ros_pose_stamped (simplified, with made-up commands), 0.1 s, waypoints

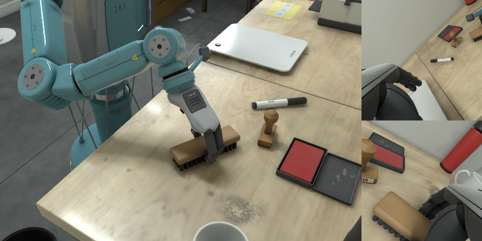R 629 -347 24, 5 9 -99, 86 -51 0, 40, tips 15 17 124, 21 72 125, 4 72 125. L 409 -18 217, 0 0 -100, -100 0 0, 96, tips 15 12 123, 21 -106 124, 4 -106 125. Camera 859 -797 536, -41 63 -66, 85 53 -1
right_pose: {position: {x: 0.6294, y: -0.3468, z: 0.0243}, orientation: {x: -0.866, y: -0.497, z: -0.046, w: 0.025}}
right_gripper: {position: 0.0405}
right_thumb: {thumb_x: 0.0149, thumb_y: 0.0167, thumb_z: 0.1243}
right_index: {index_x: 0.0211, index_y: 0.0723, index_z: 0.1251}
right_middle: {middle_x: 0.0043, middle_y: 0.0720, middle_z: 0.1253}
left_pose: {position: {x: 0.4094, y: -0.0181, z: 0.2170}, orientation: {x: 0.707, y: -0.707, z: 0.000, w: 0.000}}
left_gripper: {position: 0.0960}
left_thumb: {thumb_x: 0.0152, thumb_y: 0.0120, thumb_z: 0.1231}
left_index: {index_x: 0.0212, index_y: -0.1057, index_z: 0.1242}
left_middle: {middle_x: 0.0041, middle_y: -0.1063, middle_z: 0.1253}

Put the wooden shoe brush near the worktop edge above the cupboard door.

right_pose: {position: {x: 0.6293, y: -0.3469, z: 0.0369}, orientation: {x: -0.864, y: -0.501, z: -0.046, w: 0.025}}
right_gripper: {position: 0.0237}
right_thumb: {thumb_x: 0.0167, thumb_y: 0.0303, thumb_z: 0.1225}
right_index: {index_x: 0.0210, index_y: 0.0617, index_z: 0.1233}
right_middle: {middle_x: 0.0043, middle_y: 0.0658, middle_z: 0.1243}
left_pose: {position: {x: 0.4093, y: -0.0181, z: 0.2170}, orientation: {x: 0.707, y: -0.707, z: 0.000, w: 0.000}}
